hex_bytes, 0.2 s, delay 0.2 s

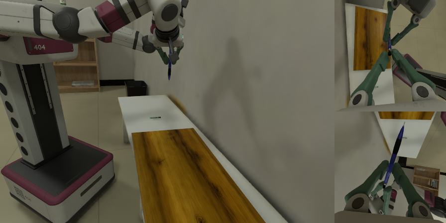R 17 95 636, 13 71 70, -99 9 9, 10. L 15 45 700, -7 77 -63, -80 -43 -42, 7. Camera 510, 3 43 90, 100 -7 0

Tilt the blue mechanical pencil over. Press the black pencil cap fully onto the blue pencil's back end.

800800800800800800FEB804802818800800800F11
